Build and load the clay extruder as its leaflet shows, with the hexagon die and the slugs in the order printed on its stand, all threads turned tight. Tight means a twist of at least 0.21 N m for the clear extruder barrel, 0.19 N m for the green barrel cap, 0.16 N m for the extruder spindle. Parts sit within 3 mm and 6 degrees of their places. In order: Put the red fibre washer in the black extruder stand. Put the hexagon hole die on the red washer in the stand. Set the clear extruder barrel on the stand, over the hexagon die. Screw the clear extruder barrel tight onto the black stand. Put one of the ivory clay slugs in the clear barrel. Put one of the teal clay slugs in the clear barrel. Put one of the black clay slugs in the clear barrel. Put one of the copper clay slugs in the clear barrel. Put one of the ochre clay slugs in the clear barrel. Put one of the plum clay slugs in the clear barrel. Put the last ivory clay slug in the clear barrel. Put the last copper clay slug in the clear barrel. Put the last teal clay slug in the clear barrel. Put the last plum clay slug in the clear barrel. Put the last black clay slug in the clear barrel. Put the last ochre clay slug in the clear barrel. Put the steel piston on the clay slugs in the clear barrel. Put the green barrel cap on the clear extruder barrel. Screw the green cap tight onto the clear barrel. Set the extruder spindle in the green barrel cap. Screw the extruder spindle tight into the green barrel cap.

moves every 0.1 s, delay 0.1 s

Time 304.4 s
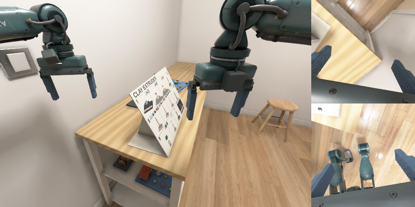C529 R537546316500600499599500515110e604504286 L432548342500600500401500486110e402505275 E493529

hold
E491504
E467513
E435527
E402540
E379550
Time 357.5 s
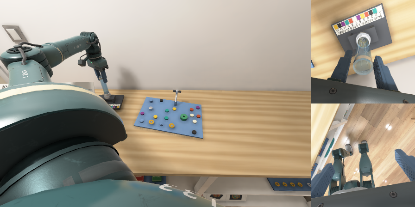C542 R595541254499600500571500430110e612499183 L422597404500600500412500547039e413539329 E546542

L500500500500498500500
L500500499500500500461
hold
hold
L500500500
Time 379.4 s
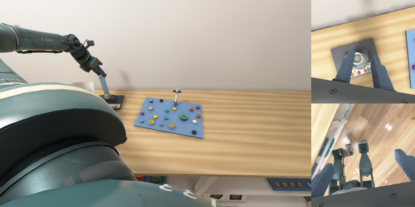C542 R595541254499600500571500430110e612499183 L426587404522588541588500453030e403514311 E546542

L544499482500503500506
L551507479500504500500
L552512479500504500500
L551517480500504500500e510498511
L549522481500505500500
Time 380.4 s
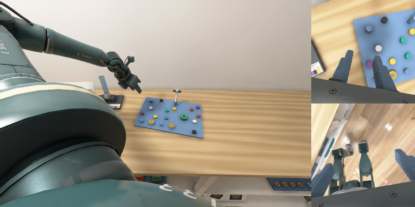C542 R595541254500600500571500430110e612499183 L479603385528589537580500440036e413519325 E546542

L547526482500504499500
L546525482500504499500e506590507
L546525482500504500500e518589503
L545526483501504500500e528572502
L540526484501503500500
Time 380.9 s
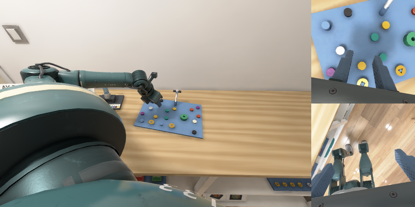C542 R595541254500600500571500430110e612499183 L503616376531589535575500434036e417556330 E546542

L525524489500502500500
L510520495
L502512499
hold
hold
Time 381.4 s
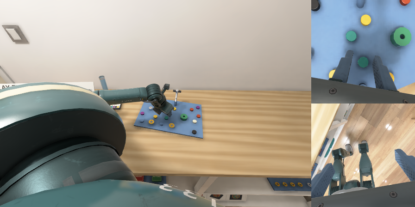C542 R595541254499600500571500430110e612499183 L514627371531588534573500432036e426572329 E546542

hold
L501507498
L502513496
L502513497
L501510499500500500477
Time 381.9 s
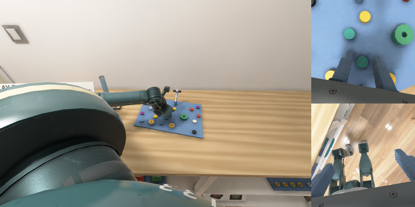C542 R595541254499600500571500430110e612499183 L515631370532588534573500432036e426574329 E546542

hold
L500501500
hold
hold
hold
L500498500
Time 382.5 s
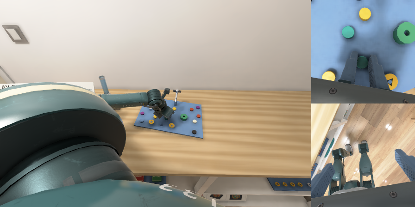C542 R595541254499600500571500430110e612499183 L515633370532588534573500432021e427575328 E546542

L499487500500500500490
L495475502
L481469506500498500500
L466468510500497500500
L458471513499497500500
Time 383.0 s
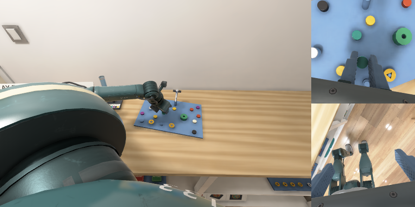C542 R595541254499600500571500430110e612499183 L507620373531588536575500434021e419562329 E546542

L457474513499496500500
L457475513500496500500e489404497
L455474514500497500500e499409490
L452473516500496500500
L451473516500496500500
